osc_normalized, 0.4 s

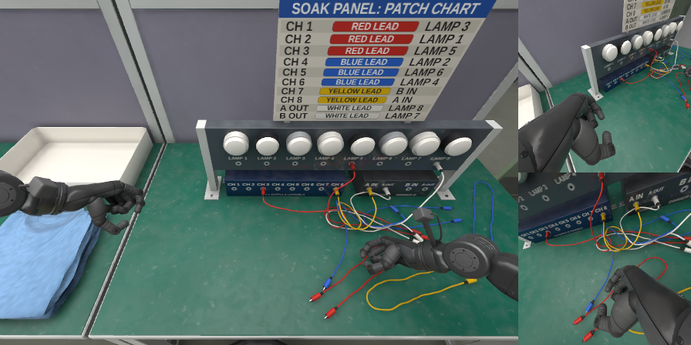R 314 -256 890, -20 78 -59, 80 -22 -55, 13, tips 17 27 106, 17 67 108, 6 43 74, -10 40 66, -21 39 59. L 351 274 1028, -21 -46 -86, -95 32 6, 13, tips 17 -27 106, 18 -66 108, 6 -43 75, -10 -40 66, -22 -39 60. Base. Head 0 47. Camera 69 0 1485, 68 0 -73, 0 -100 0

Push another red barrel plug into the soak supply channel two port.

[-0.238, 0.143, -0.029, -0.134, -0.290, 0.578, 0.73, 0.000, 0.000, 0.000, 0.000, 0.000, 0.000, 0.000, 0.000, 0.000, 0.000, 0.000, 0.000, 0.000, 0.000, 0.000, 0.000, 0.000, 0.000, 0.000, 0.000, 0.000, 0.73, 0.000, 0.000, 0.000, 0.000, 0.000, 0.000, 0.000, 0.000, 0.000, 0.000, 0.000, 0.000, 0.000, 0.000, 0.000, 0.000, 0.000, 0.000, 0.000, 0.000]
